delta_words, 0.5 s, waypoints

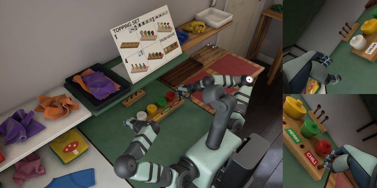R 249 1093 1137, -8 99 13, -72 -15 67, 0, tips 14 32 104, 18 41 104, 3 48 105, -11 40 103. L -62 1031 819, -15 97 20, 59 26 -77, 45, tips 13 -11 105, 18 -68 105, 3 -68 105, -10 -69 102. Base. Camera 1165, -1 69 73, 100 1 0

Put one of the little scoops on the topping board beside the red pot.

R down 5t496510496i499497498m501492496r500500500 L right 0 close 1t500501500i500500500m500499500r500500500 B500500500
